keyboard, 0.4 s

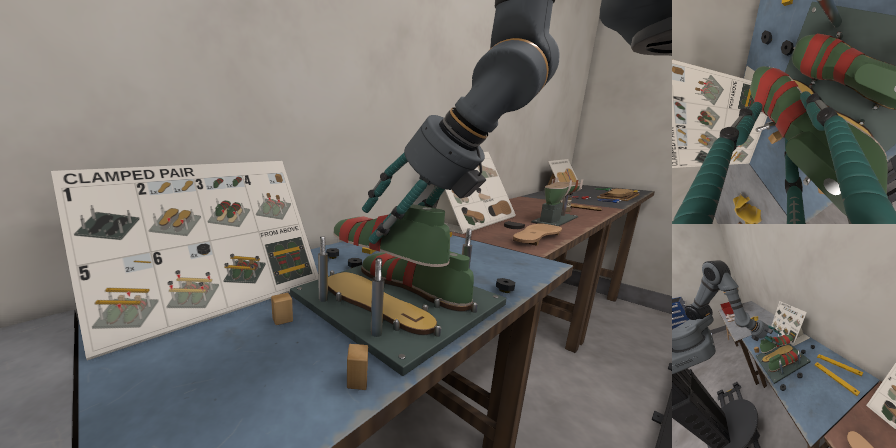R 83 145 551, -45 77 46, 89 32 33, 69. Base. Camera 311, 0 26 97, 100 0 0

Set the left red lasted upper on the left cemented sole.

> a14 f60 s11 x13
